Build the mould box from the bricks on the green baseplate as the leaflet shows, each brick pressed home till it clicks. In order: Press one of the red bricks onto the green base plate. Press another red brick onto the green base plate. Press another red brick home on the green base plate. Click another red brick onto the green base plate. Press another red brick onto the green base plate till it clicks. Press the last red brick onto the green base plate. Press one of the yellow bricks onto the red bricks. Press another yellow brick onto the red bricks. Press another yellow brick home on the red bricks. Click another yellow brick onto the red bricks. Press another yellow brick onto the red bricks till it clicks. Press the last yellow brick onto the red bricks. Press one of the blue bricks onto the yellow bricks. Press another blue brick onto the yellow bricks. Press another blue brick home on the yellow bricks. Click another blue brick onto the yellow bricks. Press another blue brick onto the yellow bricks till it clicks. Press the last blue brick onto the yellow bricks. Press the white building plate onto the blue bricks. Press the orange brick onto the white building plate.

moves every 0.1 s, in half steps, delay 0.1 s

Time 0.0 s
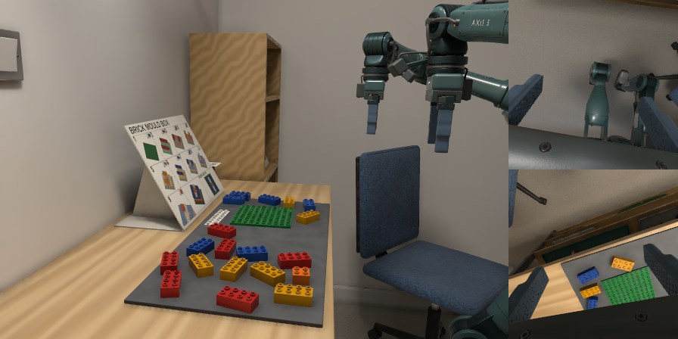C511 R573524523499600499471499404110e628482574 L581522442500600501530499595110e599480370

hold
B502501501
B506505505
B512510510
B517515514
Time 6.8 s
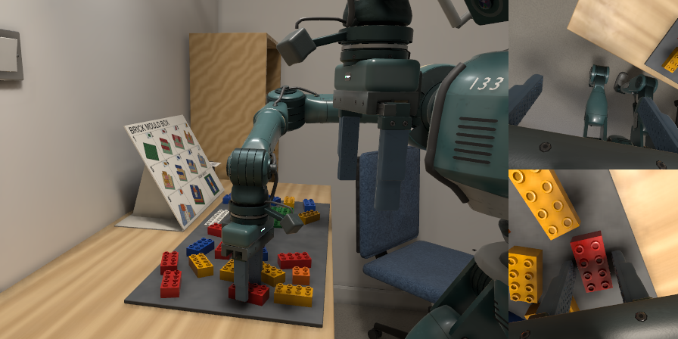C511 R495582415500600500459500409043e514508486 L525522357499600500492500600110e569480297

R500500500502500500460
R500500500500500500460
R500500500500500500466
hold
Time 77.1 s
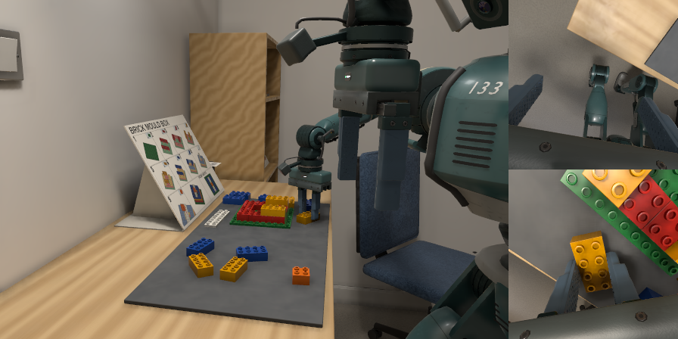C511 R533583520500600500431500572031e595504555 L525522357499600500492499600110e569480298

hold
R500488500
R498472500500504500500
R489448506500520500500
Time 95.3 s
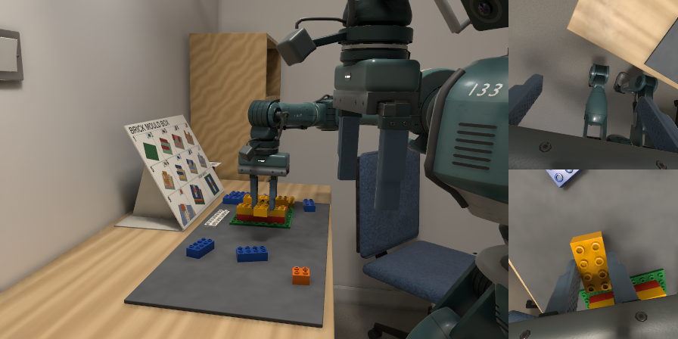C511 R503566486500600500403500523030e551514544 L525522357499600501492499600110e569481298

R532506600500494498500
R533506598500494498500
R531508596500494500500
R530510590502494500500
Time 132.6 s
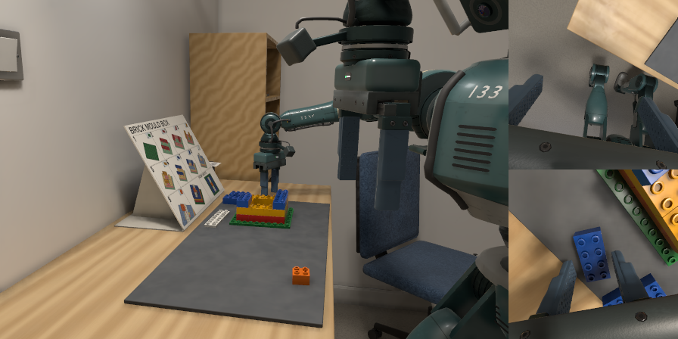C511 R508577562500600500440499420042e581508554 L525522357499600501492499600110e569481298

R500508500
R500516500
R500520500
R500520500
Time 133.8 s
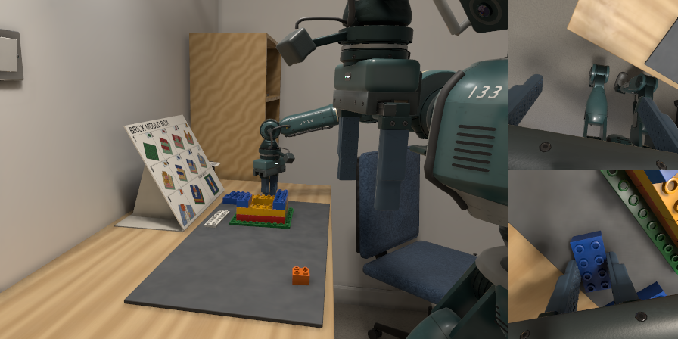C511 R508582562500600500440500420030e580509554 L525522357499600500492499600110e569481298

R495454493502518500500
R491446485500532500500
R483450473500544500500
R475460460500554500500
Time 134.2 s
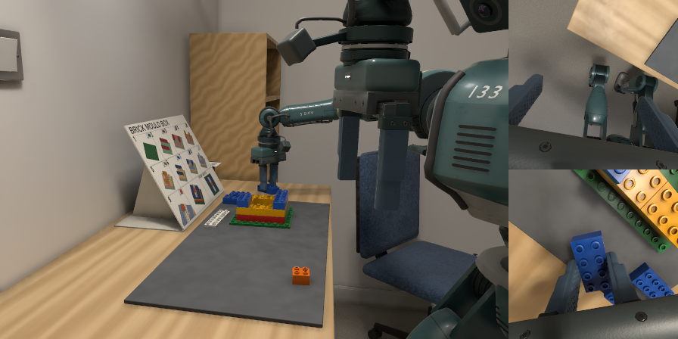C511 R506572560500600500427500432030e581508554 L525522357499600500492499600110e569481298

R469468451500558500500
R466474447500558500500
R466478447500558500500
R466484445500558500500
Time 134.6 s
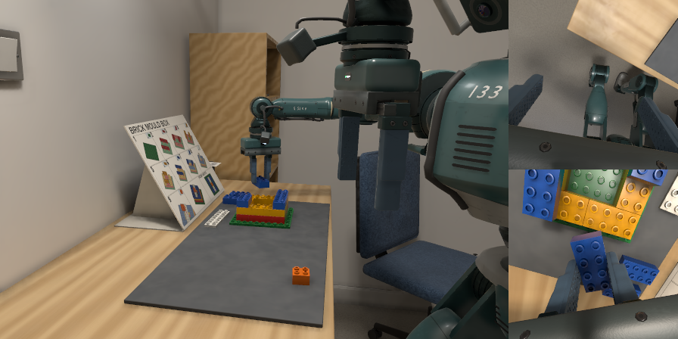C511 R499565549500600500405500470030e576511553 L525522357499600500492499600110e569481298

R469492449500554500500
R472496454500548500500
R480502467500534500500e474504492
R486506480500520500500
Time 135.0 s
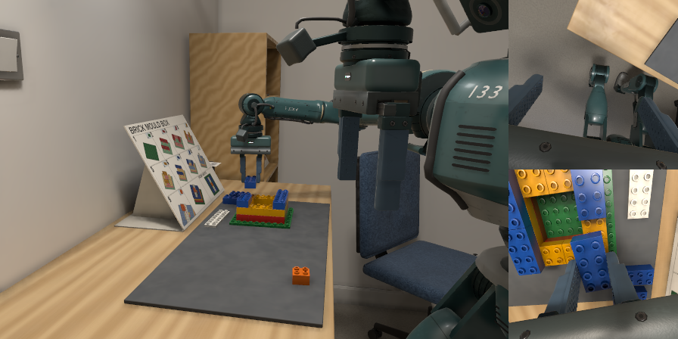C511 R493563538500600500400500508030e567515551 L525522357499600500492499600110e569481298

R494504491500510500500
hold
hold
R501506504498500502500
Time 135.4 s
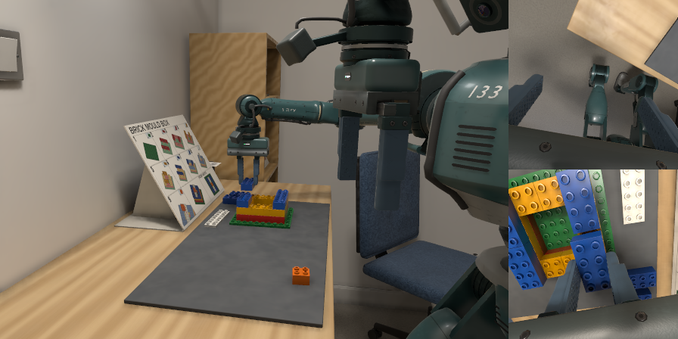C511 R492564536500600500401500515030e565515550 L525522357499600500492499600110e569481298

R503514504496502503500
R503520504
R500522502
R500520498
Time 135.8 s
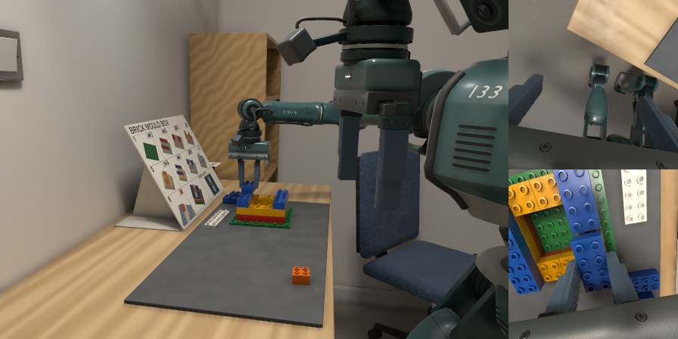C511 R492567537499600498401499516030e567515551 L525522357499600500492499600110e569481298

R499516496
R500512498
R500512500
R500514500
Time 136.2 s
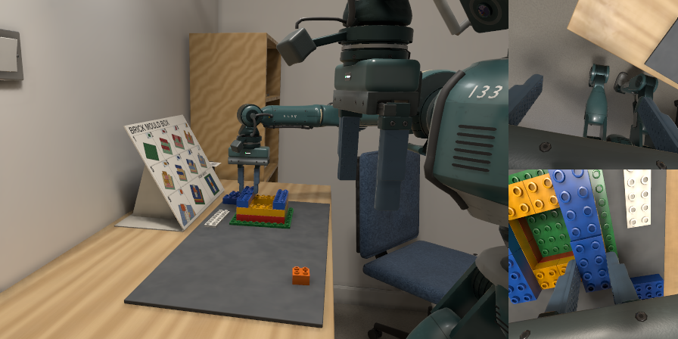C511 R492570536499600498401499516030e567516551 L525522357499600501492499600110e569481298

R500522500
R500528500
R500532500
R500530500
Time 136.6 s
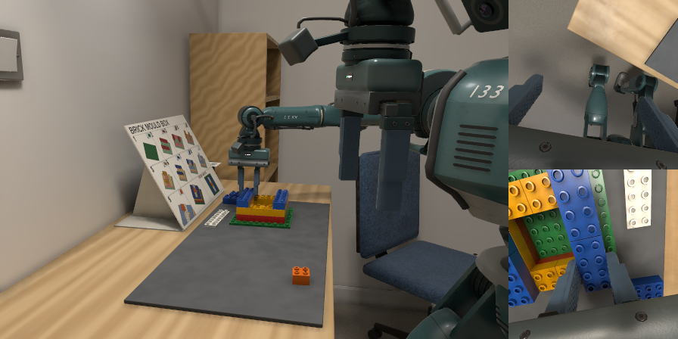C511 R492571536498600499401498515030e567516551 L526522357499600501492499600110e569481298

hold
R502520500
R502508500
R502504500
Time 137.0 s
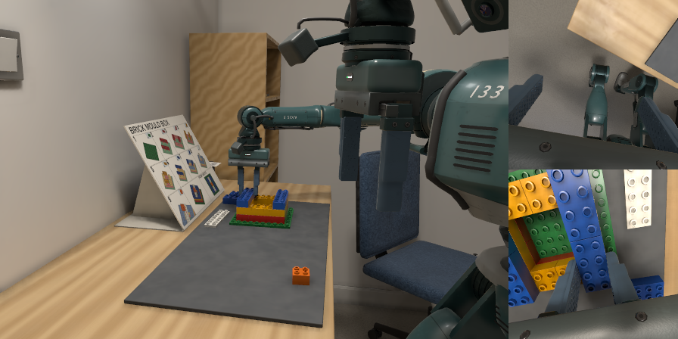C511 R492571536498600499401499515030e566516551 L526522357499600501492499600110e569481298

hold
hold
hold
R500504500498500500510
hold
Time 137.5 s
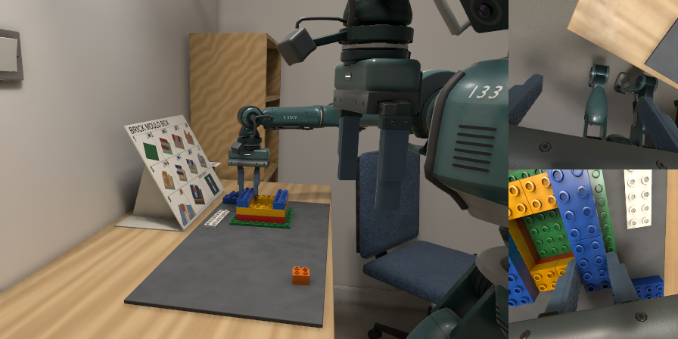C511 R492571536499600499401499515030e567516551 L526522357499600501492499600110e569481298

hold
hold
R500496500
R500486500502502498500
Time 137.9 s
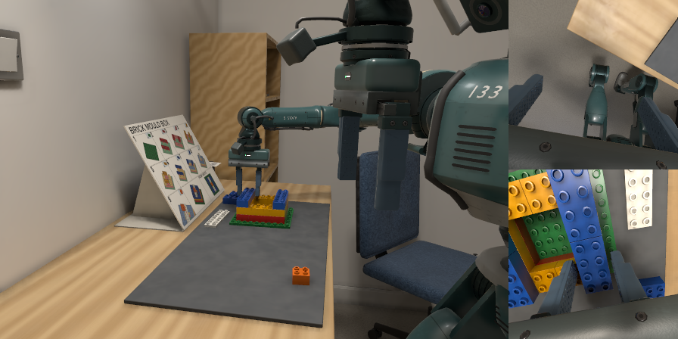C511 R492572536498600498401499515040e567516551 L525522357499600500492499600110e569481298

R500472502504506497500
R498466513504524497500
R495466527502542500500
R491476540500554500500
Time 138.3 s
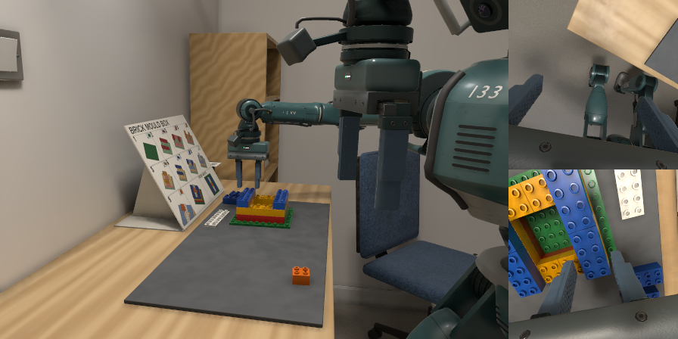C511 R492566538500600500404500528040e566516550 L525522357499600501492499600110e569481298

R491484550500558500500
R489494555502558500500
R487502555502558500500
R487508555500560500500
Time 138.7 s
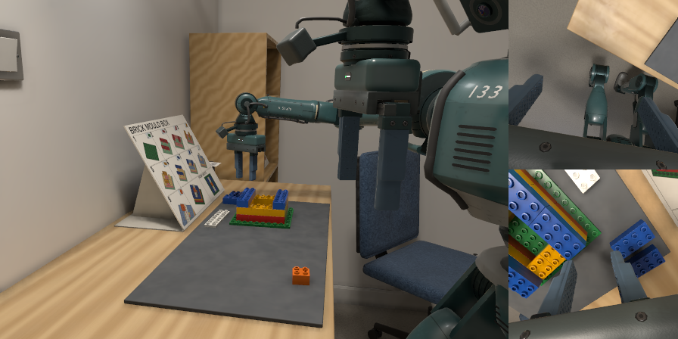C511 R489563550500600500426500567040e565515550 L526522357499600500492499600110e569481298

R489512555500560500500
R489516553502558500500
R489522551502558502500
R490528548502560502500
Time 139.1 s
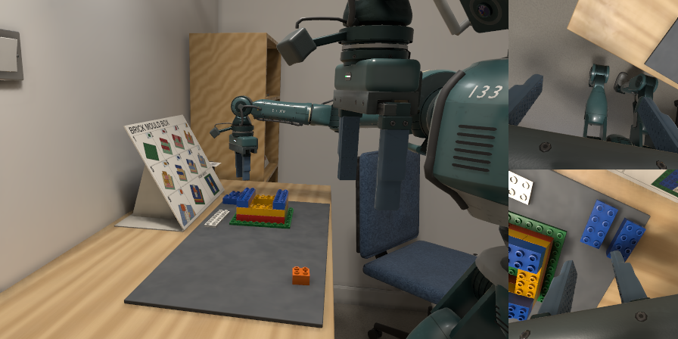C511 R487566561500600499463501593040e561517548 L525522357499600501492499600110e569481298

R491534544502560500500
R492538536502554500500
R495538527502548500500
R497530517502536500500
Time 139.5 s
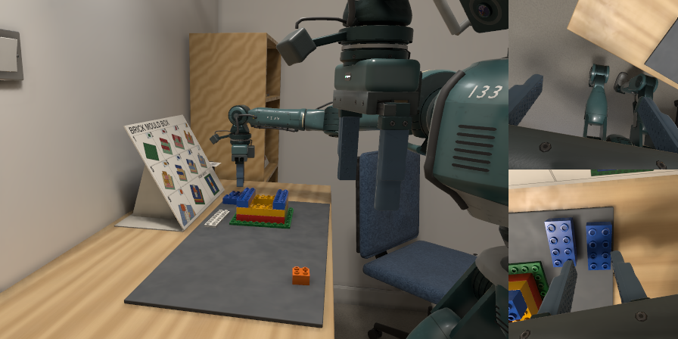C511 R485574570500600500507500600040e556520546 L525522357499600501492499600110e569481298

R497520509500522502500
R498510502500510502500
R500502502
hold
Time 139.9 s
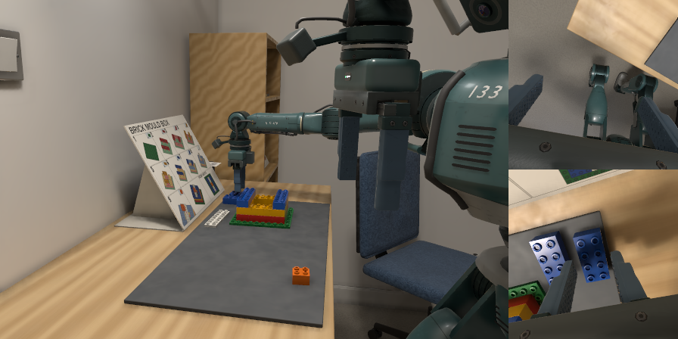C511 R484577572500600500522500598040e555521545 L525522357499600501492499600110e569481298

hold
R502508500
R502516500
R502520498
R500520498
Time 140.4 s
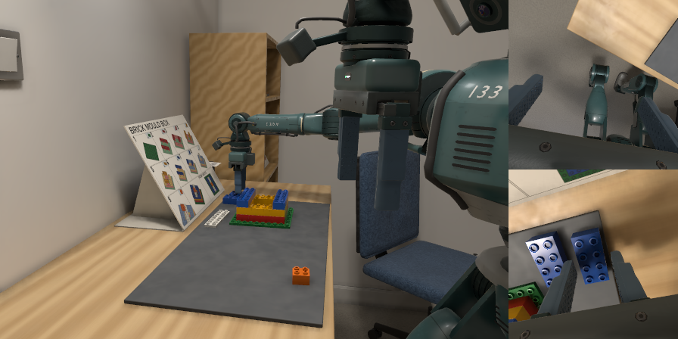C511 R485579572500600500521500598040e555522545 L525522357499600500492499600110e569481298

R500516500
R500510500
R500504500500502500500
hold
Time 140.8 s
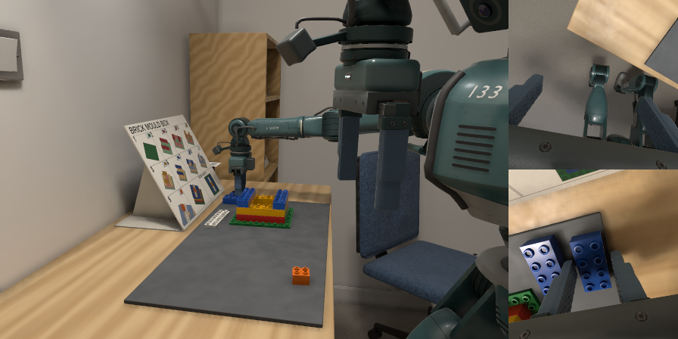C511 R485582572500600500521500598040e555523545 L525522357499600500492499600110e569481298

hold
R500500500500500500460
hold
hold
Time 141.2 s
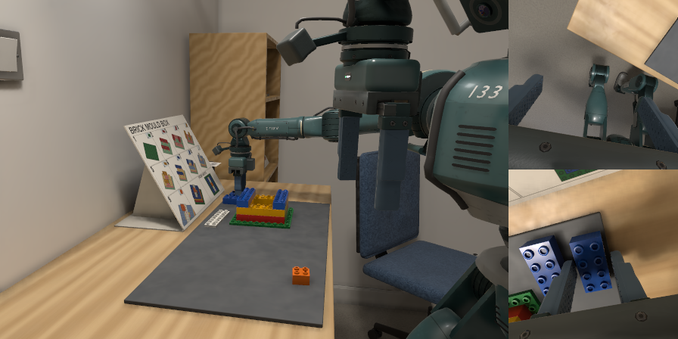C511 R485583572500600500522500598037e555523545 L525522357499600500492499600110e569481298

hold
R500498500
R502486500
R503470495500498500500
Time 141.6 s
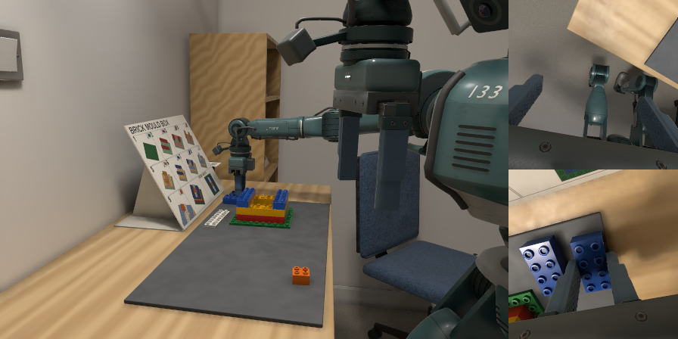C511 R485583572500600500522500598030e555523545 L525522357499600500492499600110e569481298

R512450478
R523436459500498500500
R535436443500496498500
R541444430498496498500
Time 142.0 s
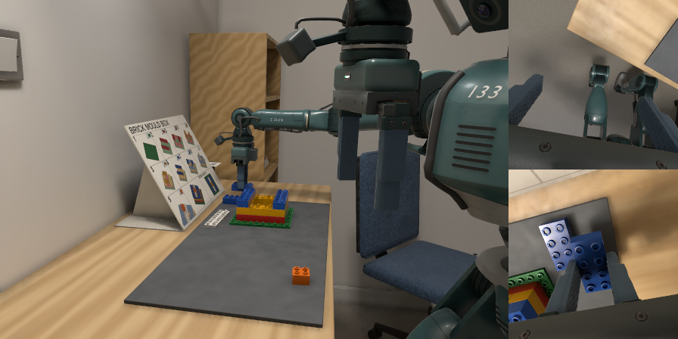C511 R488572567499600501521500598030e561519548 L525522357499600500492499600110e569481298

R545454421498496498500
R548466416500496498500
R547484419
R544500425498498498500
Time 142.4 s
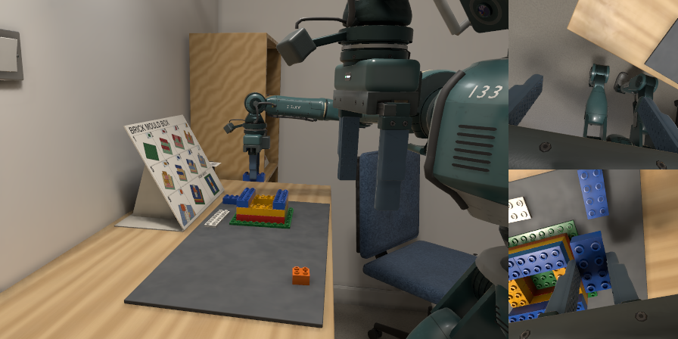C511 R497562551500600501517499598030e572513553 L525522357499600500492499600110e569481298

R531514446
R517518469498498500500
R508514486
hold
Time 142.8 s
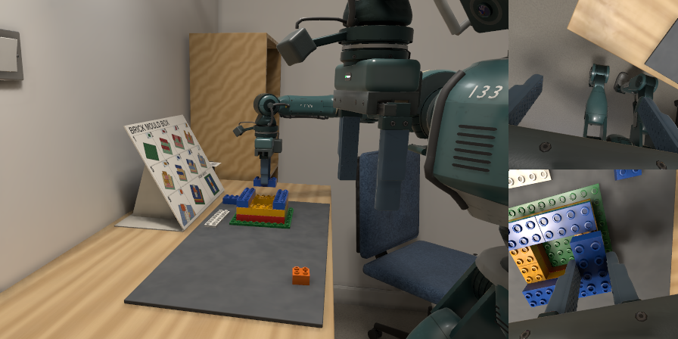C511 R504563539500600500516500599030e578510554 L525522357499600500492499600110e569481298

R500500500
hold
hold
R498506500501500508500
R496510499500498514500
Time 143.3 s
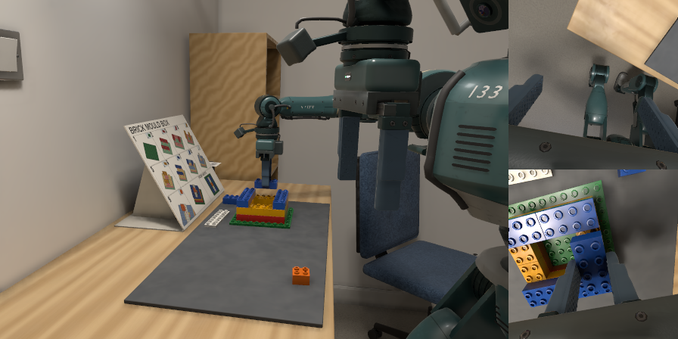C511 R504564538499600500516500599030e578509554 L525522357499600500492499600110e569481298

R500510498500498510500
R502510500501500504500
R502508500
R504504499500500498500
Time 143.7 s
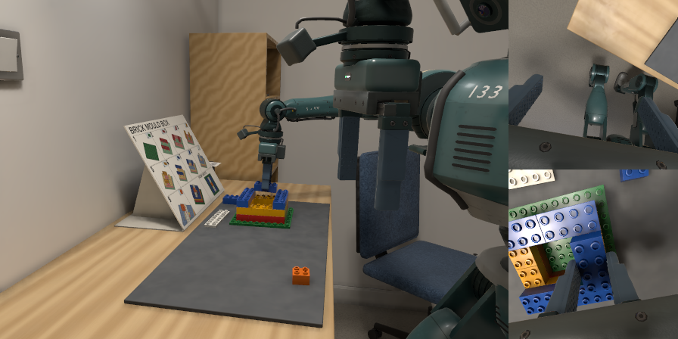C511 R504567538493600501515500599030e582507554 L525522357499600500492499600110e569481298

R502504500499500494500
R500506500498500490500
R498508500498500490500
R498508500
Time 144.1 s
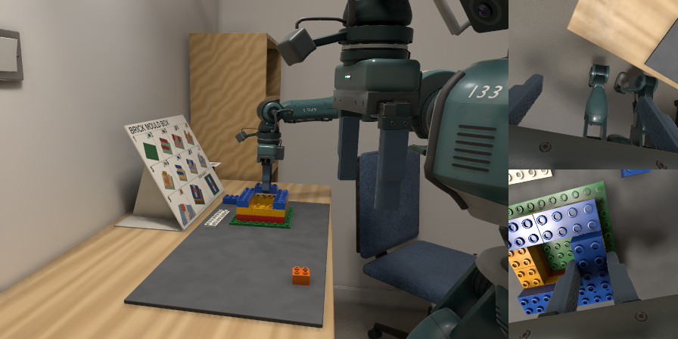C511 R505568538498600500515501599030e580509554 L525522357499600500492499600110e569481298

hold
hold
hold
R500506502
R500510502
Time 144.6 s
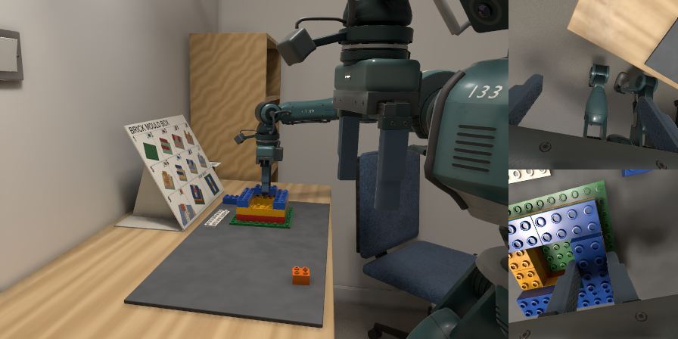C511 R505569538499600500515501599030e578510554 L525522357499600500492499600110e569481298

R500510500
R500510500
R500514500
R500520500
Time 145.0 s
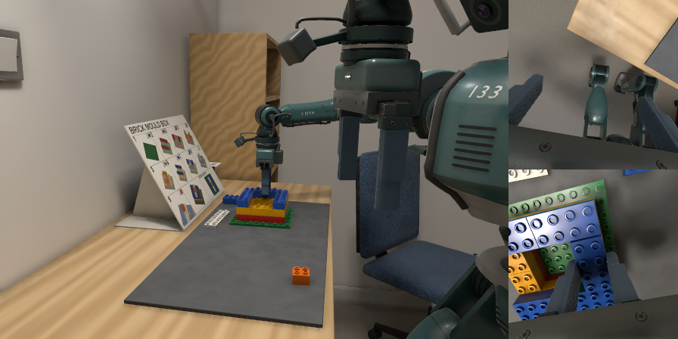C511 R505571538499600500515501599030e578510554 L526522357499600501492499600110e569481298

R500524500
R500528500500500498500
R500530500
hold
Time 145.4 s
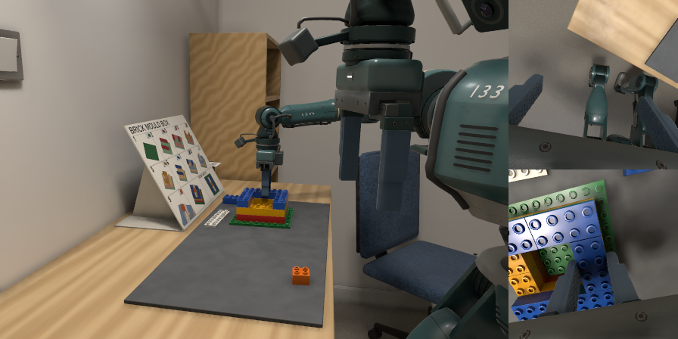C511 R505571538499600500515500599030e578510554 L526522357499600501492499600110e569481298

R500518500
R500506500
R500504500
hold
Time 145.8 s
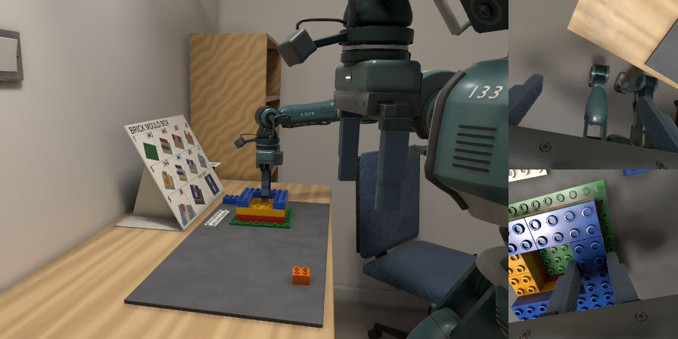C511 R505571538499600500515500599030e578510554 L526522357499600501492499600110e569481298

hold
hold
R500504500500500500512
hold
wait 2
